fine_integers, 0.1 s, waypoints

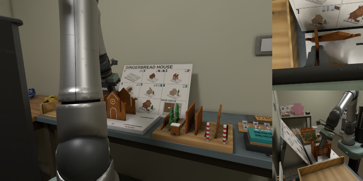R 510 252 122, 44 1 -90, 1 -100 0, 6. Base. Camera -213 -270 299, 87 47 -18, 47 -88 -4
50951,25223,12224,-30569,-121,-7089,618,0,0,0

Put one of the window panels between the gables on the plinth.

50936,25220,10342,-30569,-123,-7093,390,0,0,0
